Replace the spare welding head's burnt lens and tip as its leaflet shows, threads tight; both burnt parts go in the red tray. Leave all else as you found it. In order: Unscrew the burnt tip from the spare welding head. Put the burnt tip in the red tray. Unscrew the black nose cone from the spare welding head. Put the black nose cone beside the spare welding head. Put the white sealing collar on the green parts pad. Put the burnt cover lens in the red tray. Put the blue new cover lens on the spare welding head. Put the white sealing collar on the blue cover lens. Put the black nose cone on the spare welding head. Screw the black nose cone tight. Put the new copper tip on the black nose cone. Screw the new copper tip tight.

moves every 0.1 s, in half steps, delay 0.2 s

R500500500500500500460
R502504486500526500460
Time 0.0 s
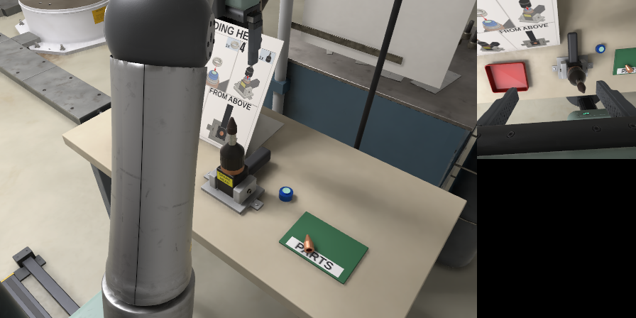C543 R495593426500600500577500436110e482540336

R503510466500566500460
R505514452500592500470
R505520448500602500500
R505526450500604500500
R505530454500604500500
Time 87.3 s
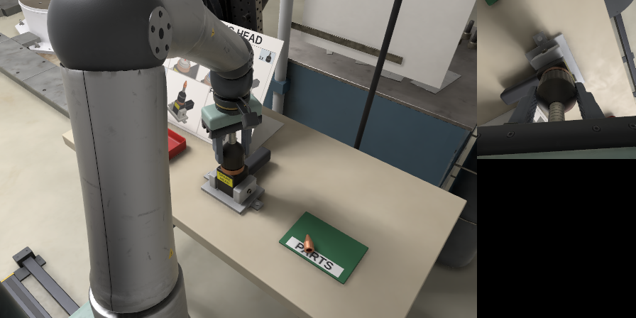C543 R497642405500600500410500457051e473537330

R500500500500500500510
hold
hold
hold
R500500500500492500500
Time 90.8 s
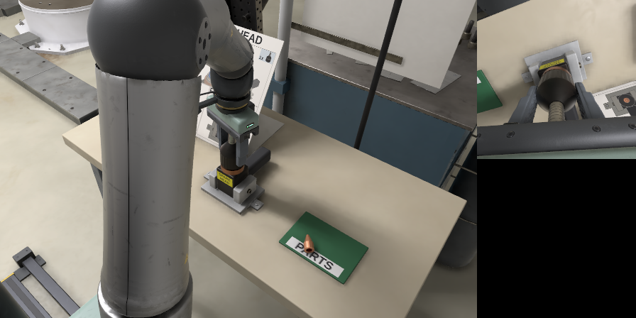C543 R497641405500600500439500579051e482537328

R500500500500508500490
R500500500500550500490
R500500500500594500500
R500500500500612500500
R500500500500616500500
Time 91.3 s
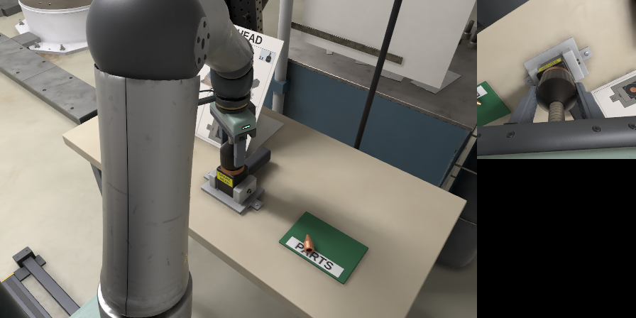C543 R497641405500600500483500599051e481537328

R500500500500618500500
R500500500500616500500
R500500500500616500500
R500500500500616500500
R500500500500616500500
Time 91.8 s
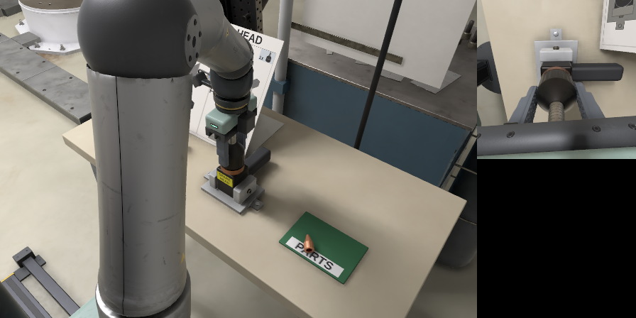C543 R497641405500600500582500558051e479537328

R500500500500616500500
R500500500500616500500
R500500500500616500500
R500500500500616500500
R500500500500616500500
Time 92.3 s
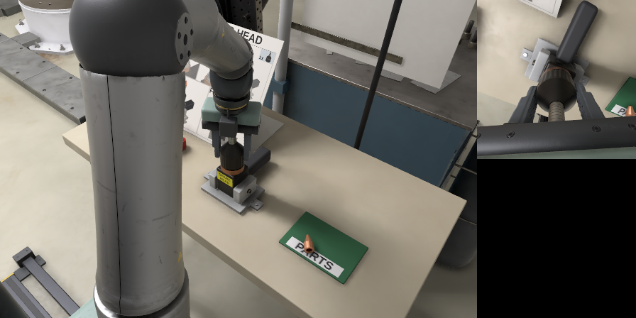C543 R497641405500600500592500462051e478537329

R500500500500616500500
R500500500500616500500
R500500500500616500500e486500504
R500500500500616500500
R500500500500616500500
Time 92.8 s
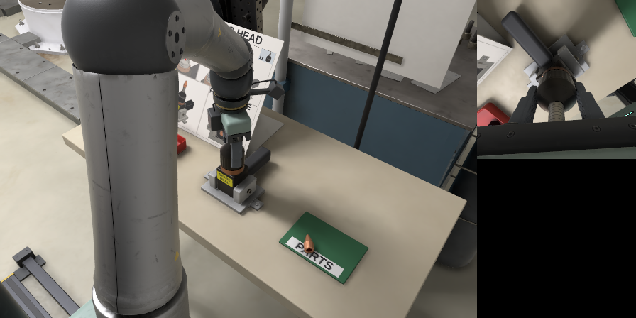C543 R497642405500600500506500400051e475537330

R500500500500616500500
R500500500500616500500
R500500500500608500500
R500500500500566500500
R500500500500522500500
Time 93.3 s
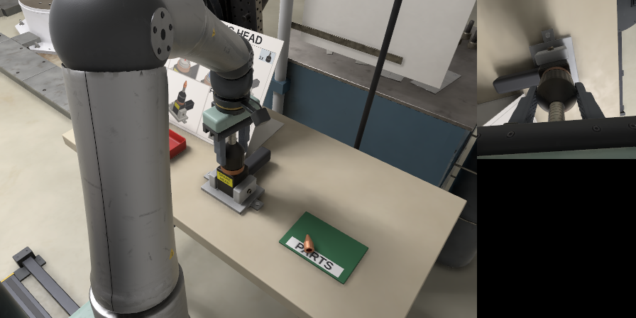C543 R497642405500600500411500454051e473537330

hold
hold
R500500500500500500510
hold
hold
hold
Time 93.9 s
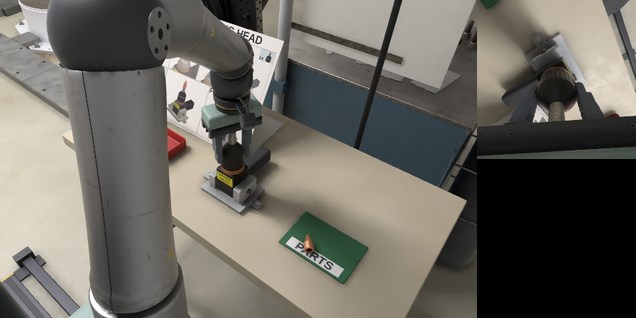C543 R497642405500600500409500458061e473537330

R500500500500492500500
R500500500500450500500
R500500500500406500500
R502500500500388500500
R500500500500384500500
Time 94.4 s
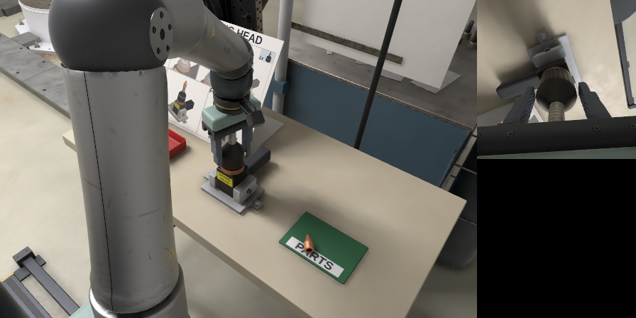C543 R497642405500600500431500427061e474537330

R500500500500384500500
R500500498500384500500
R500500500500384500500
R500500500500384500500
R500500500500384500500
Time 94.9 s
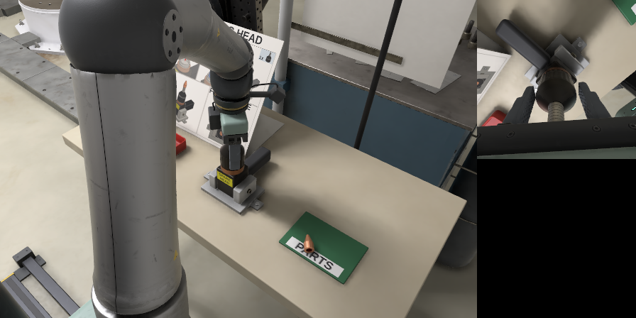C543 R497642404500600500536500407061e476537329

R500500500500384500500
R500500500500384500500
R500500500500384500500
R500500500500384500500
R500500500500384500500
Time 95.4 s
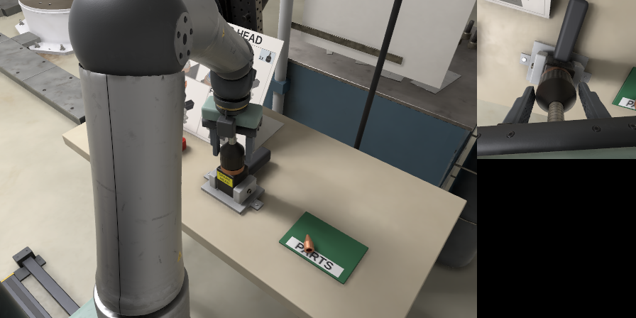C543 R497642404500600500600500492061e478537329

R500500500500386500500
R500500500500386498500
R500500500500384498500
R500500500500384500500
R500500500500384500500e500500500
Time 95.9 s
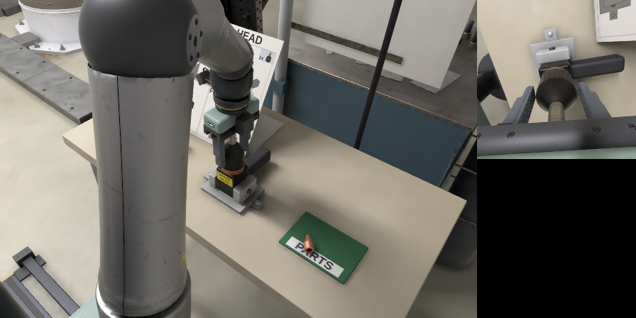C543 R497642404500600500541500591061e480537328

R500500500500384500500
R498500500500384500500
R502500500500392500500
R500500500500434500500
R500500500500478500500
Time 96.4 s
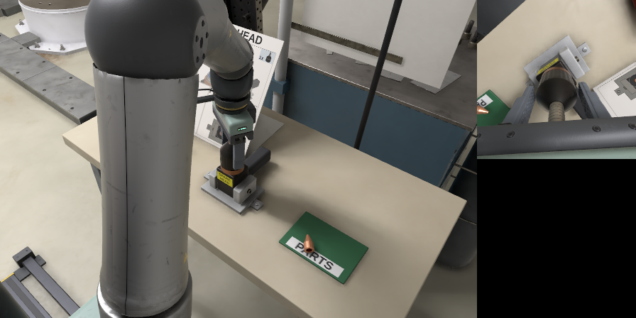C543 R497642405500600500442500582061e482537328

hold
hold
R500500500500500500460
R500500500500500500460
R500500500500502500460
R500500500500502500490
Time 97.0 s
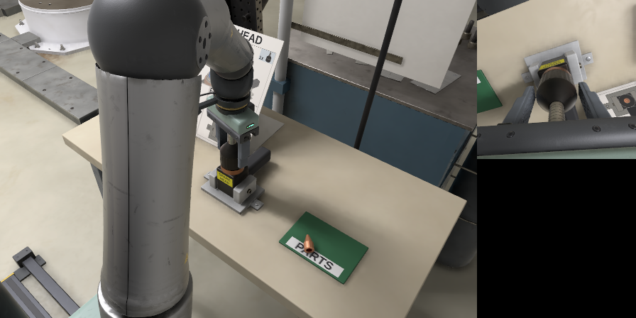C543 R497642405500600500439500579051e482537328

R500500500500508500490
R500500500500548500490
R500500500500594500500
R500500500500612500500
R500500500500616500500
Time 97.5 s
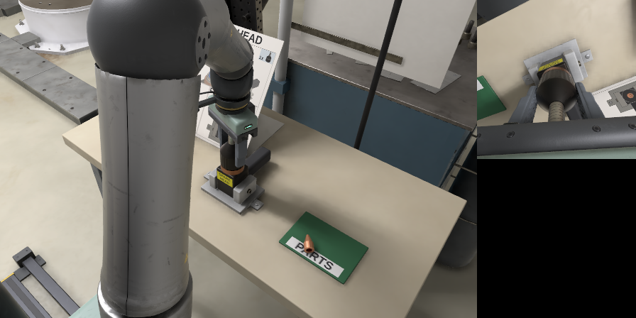C543 R497642405500600500462500592051e481537328

R500500500500616500500
R500500500500616500500
R500500500500616500500
R500500500500616500500
R500500500500616500500
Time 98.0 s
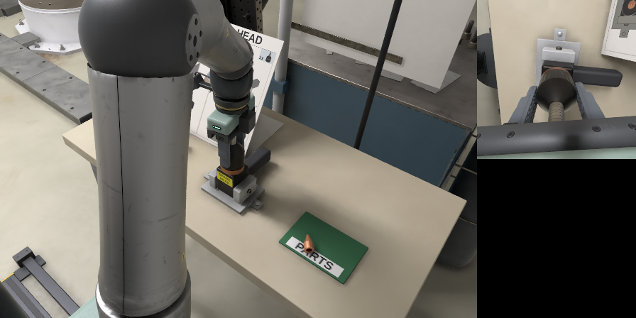C543 R497642405500600500574500567051e479537329

R500500500500616500500
R500500500500616500500
R500500500500616500500
R500500500500616500500
R500500500500616500500
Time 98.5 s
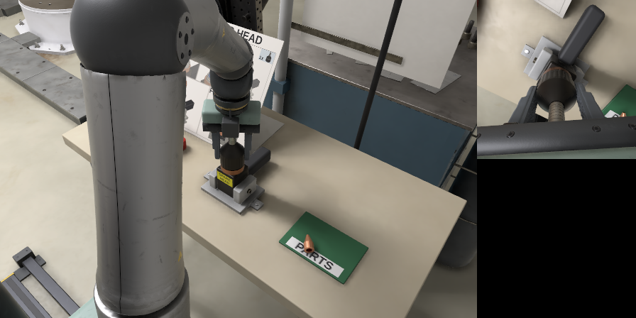C543 R497642405500600500596500473051e478537329

R500500500500616500500
R500500500500616500500
R500500500500616500500
R500500500500616500500
R500500500500616500500e486500502
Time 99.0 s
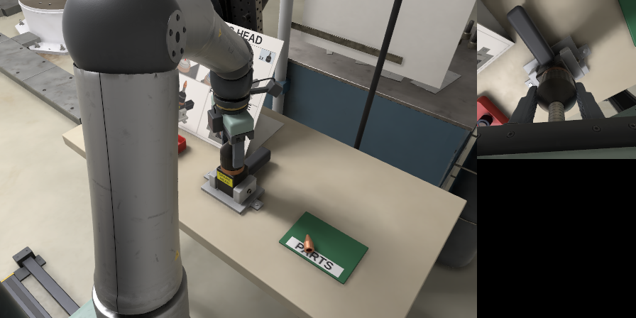C543 R497642405500600500518500402051e476537330

R500500500500616500500
R500500500500616500500
R500500500500608500500
R500500500500566500500
R500500500500522500500
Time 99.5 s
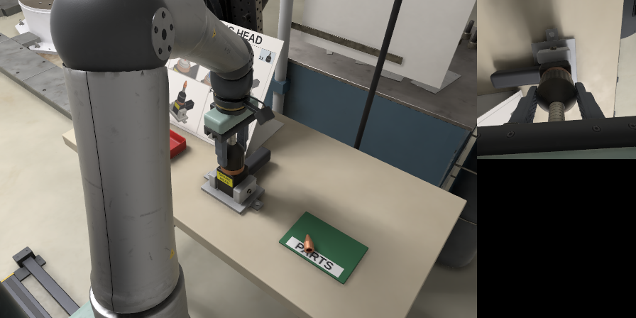C543 R497642405500600500414500449051e473537330

hold
hold
R500500500500500500510
hold
hold
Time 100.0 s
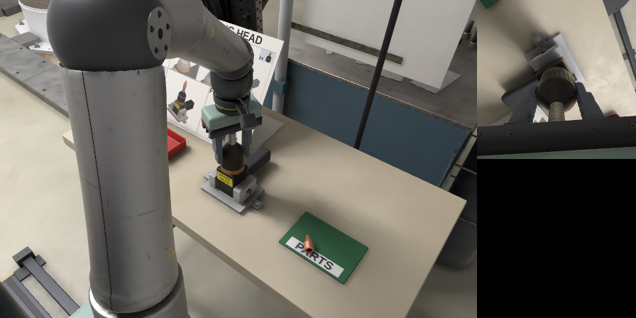C543 R497642405500600500410500457057e473537331

hold
R500500500500476500500
R500500500500432500500
R500500500500402500500
R502500500500394500500
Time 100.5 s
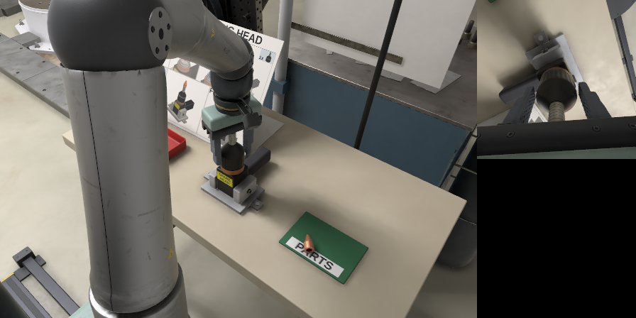C543 R497642405500600500423500437061e473537330

R500500500500392500500
R500500500500392500500
R500500500500392500500
R500500500500392500500
R500500500500394500500
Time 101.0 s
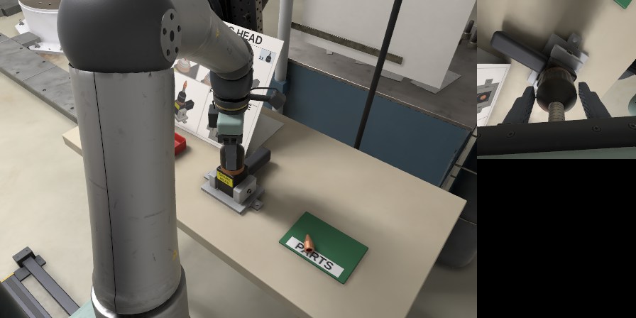C543 R497642405500600500515500401061e476537330

R500500500500394500500
R500500500500392500500
R500500500500392500500
R500500500500394500500
R500500500500394500500
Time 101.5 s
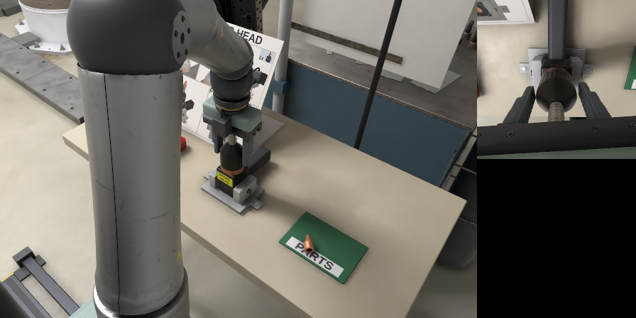C543 R497642405500600500593500463061e478537329

R500500500500394500500
R500500500500392500500
R500500500500392500500
R500500500500394500500
R500500500500394498500
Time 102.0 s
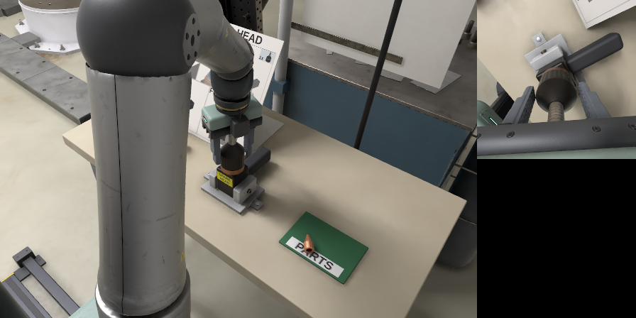C543 R497642405500600500572500569061e480537329

R500500500500392498500e498500500
R500500500500392500500
R500500500500394500500
R502500498500418500500
R500500500500460500500
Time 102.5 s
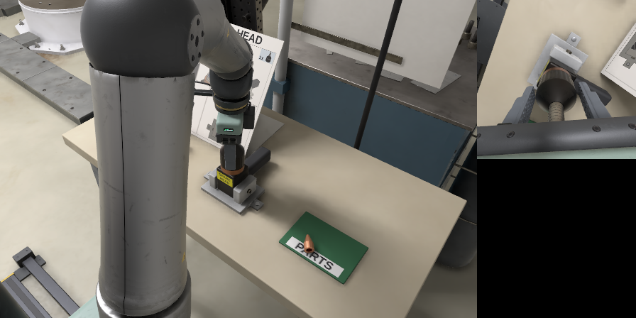C543 R497642405500600500480500598061e481537328

R500500500
hold
hold
R500500500500500500485
hold
hold
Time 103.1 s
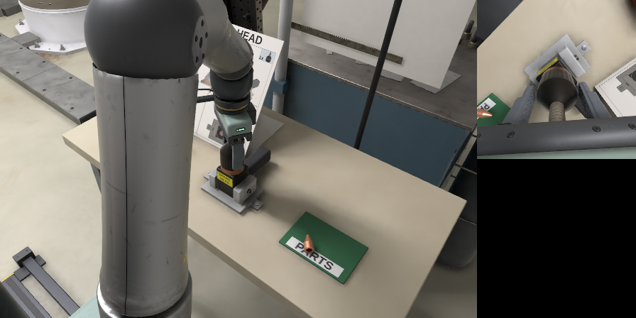C543 R497642404500600500471500596061e481537328

hold
R500500500500526500492
R500500500500568500500
R500500500500596500500
R500500500500604500500
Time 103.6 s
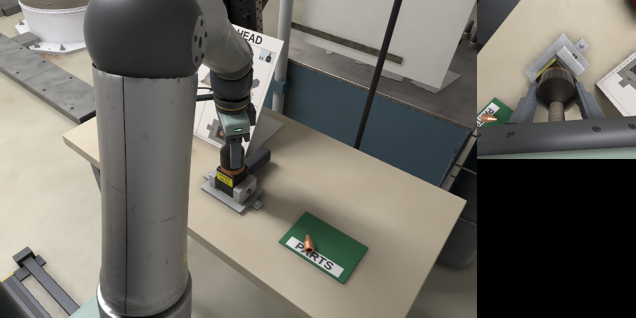C543 R497642405500600500495500600051e481537328

R500500500500604500500
R500500500500604500500
R500500500500604500500
R500500500500606500500
R500500500500606500500
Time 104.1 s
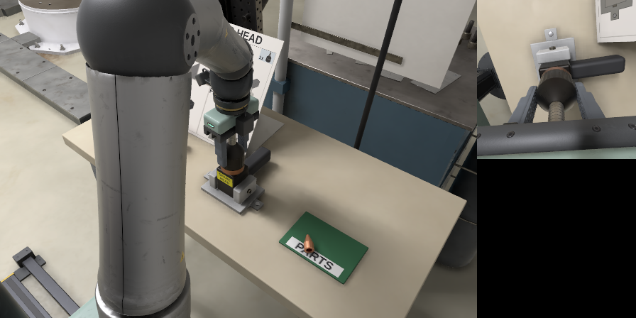C543 R497642404500600500587500549051e479537329

R500500500500604500500
R500500500500604500500
R500500500500604500500
R500500500502604500500
R500500500502606500500
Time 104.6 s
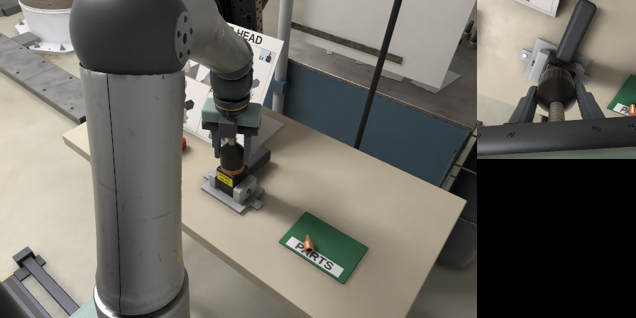C543 R497642404500600500592500462051e478537329

R500500500500604500500
R500500500500604500500
R502500500500606500500
R502500500500606500500
R502500500500604500500
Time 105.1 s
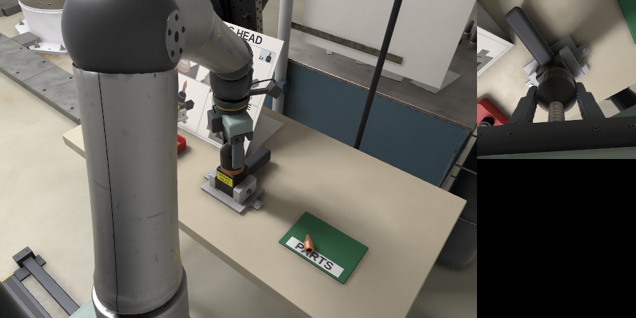C543 R497642405500600500516500401051e476537330

R502500500500604500500
R502500500500598500500
R502500500500584500500e488500502
R500500500500568500500
R500500500500552500500
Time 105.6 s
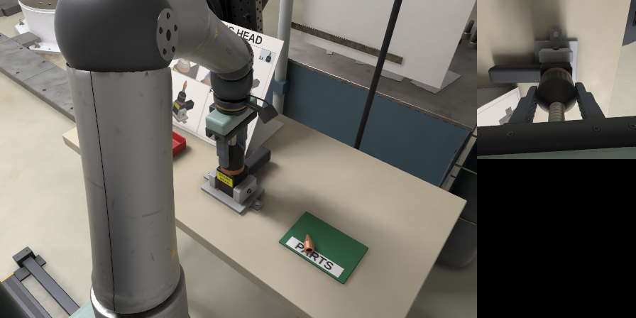C543 R497642404500600500431500428051e474537330

R500500500502536500500
R500500500500518500500
hold
hold
R500500500500500500512
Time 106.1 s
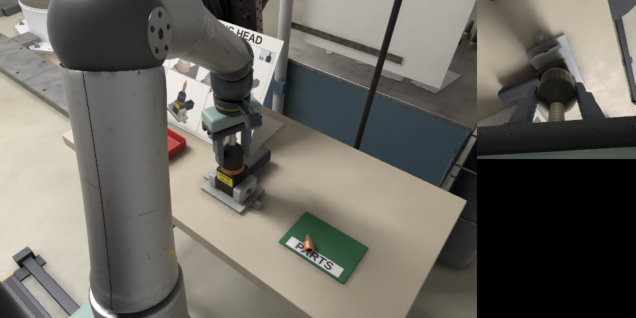C543 R497642404500600500414500448051e473537330

hold
hold
hold
R500496500
R500478500
R500452500
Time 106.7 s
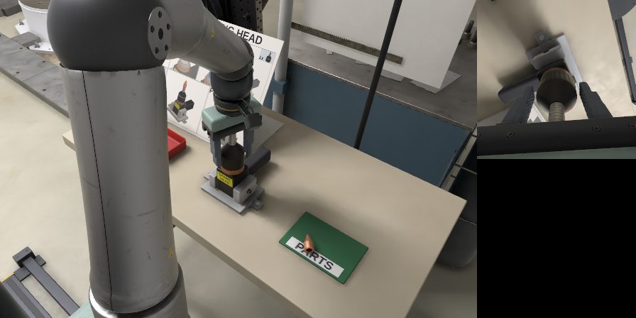C543 R497642404500600500414500448063e473537330

R500426500
R500410500
R500416500
R504436496498502498500
R524468477492508496500
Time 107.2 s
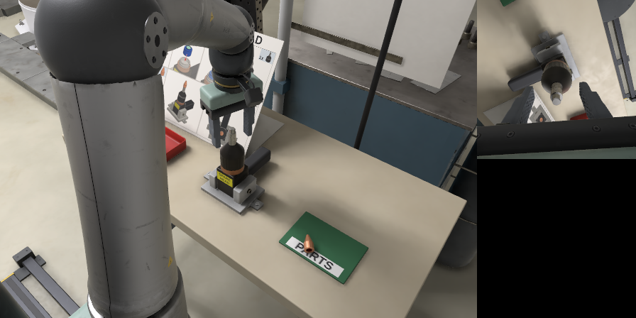C543 R497624404500600500414500448063e474535322

R545494457486514492500
R563516441482520490500
R571532430478522490500
R572542428476524491500
R571548430476524491500
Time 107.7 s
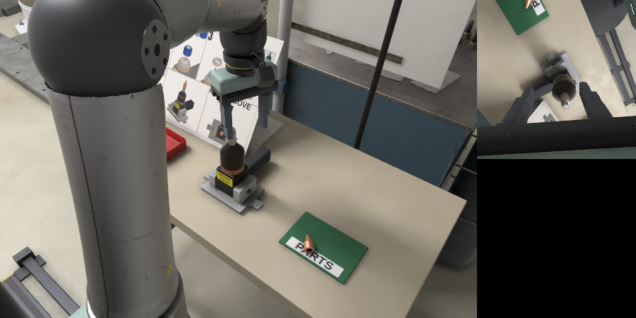C543 R508620394505599489409500459063e475535320

R567554433474524491500
R565558435474524493500
R561564439474522495500
R555568441474522495500e512526576
R545574451476524495500
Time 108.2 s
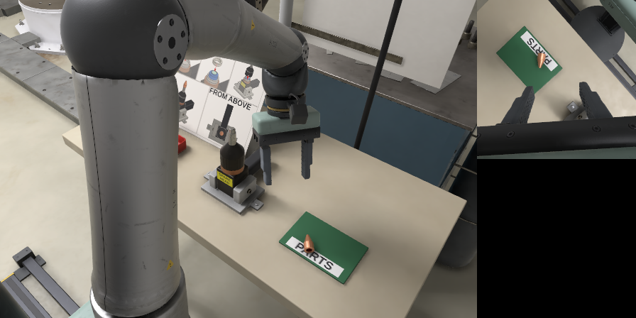C543 R526635374506593463402499482063e479538332

R533576461478522496500
R521566474482516498500
R510548488488510498500
R502524496494506500500
R500508500498502500500
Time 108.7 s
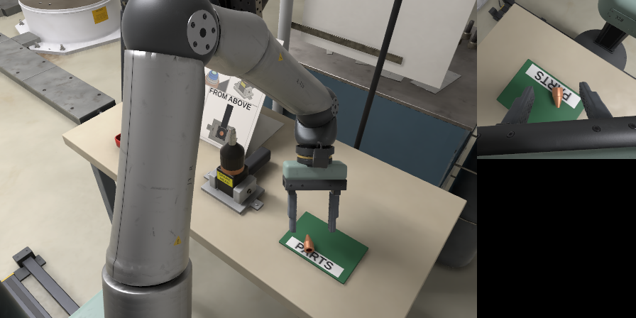C543 R536655363499582443400500502063e483548353

hold
hold
R498510500520498500473
R496522500536496499500
R498530496526498501500
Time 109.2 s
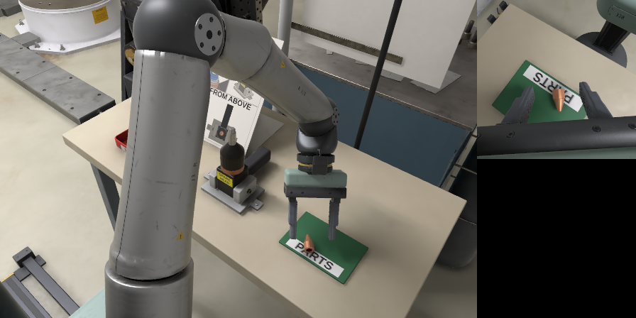C543 R536658363499585448400500502063e484547351

R500536502
R500530502
R498520498
R500510498
hold
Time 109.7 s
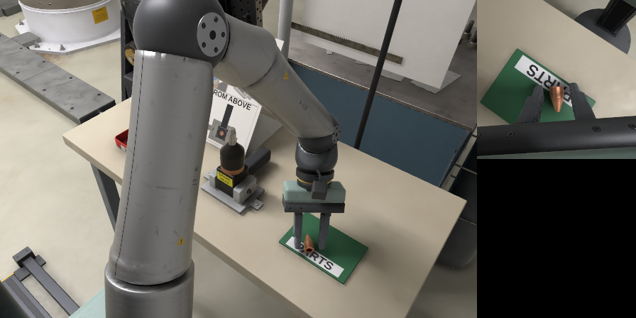C543 R535665363499591458400500501036e485547350

hold
R500500500500500500464
hold
hold
hold
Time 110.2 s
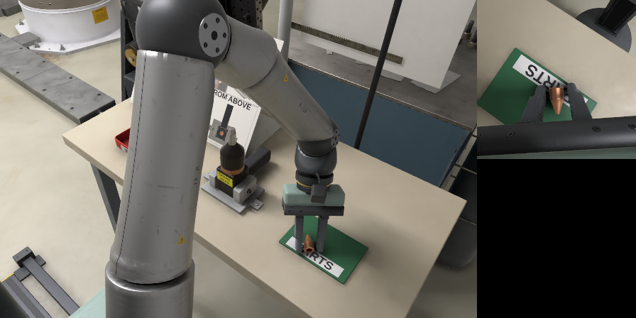C543 R535666363499591458400500501019e485547351

R500496500
R500480502502496500500
R500462502506486500500
R500446506516452504500
R498438516528418507500
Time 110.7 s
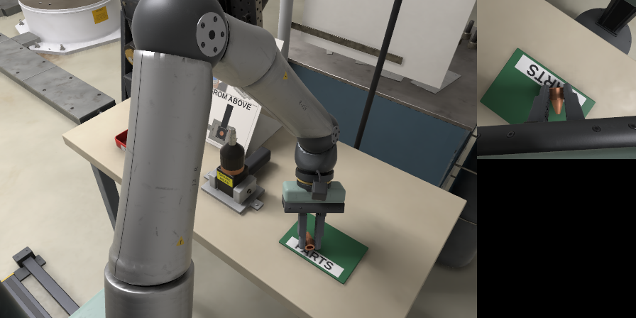C543 R535661363501591460400500496019e484544346

R490436522532402513500
R483438526530400519500
R473440531525400525500
R467442533521398532500
R461444533513398536500
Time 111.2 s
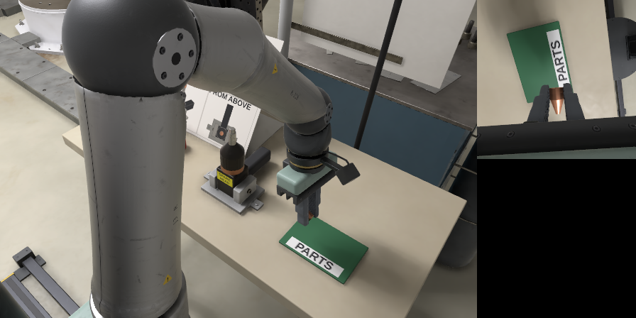C543 R532644369508599494441500419019e480534316

R457446531507400536500
R455450531499398538500
R455452527491398538500
R455454527485398534500
R455456525479398530500
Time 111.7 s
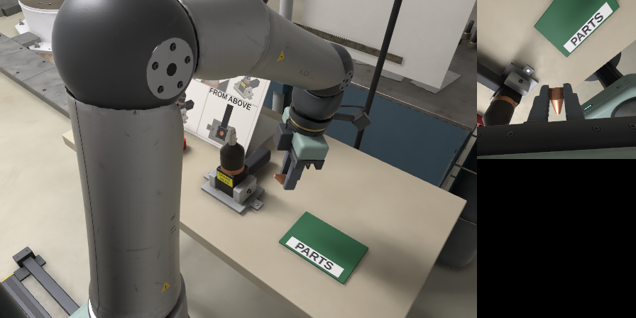C543 R519628378476596488544499410019e481535319

R457460527471400527500
R459462527466398521500
R463464529464398515500e484528574
R465464533462398507500
R467470539460398499500
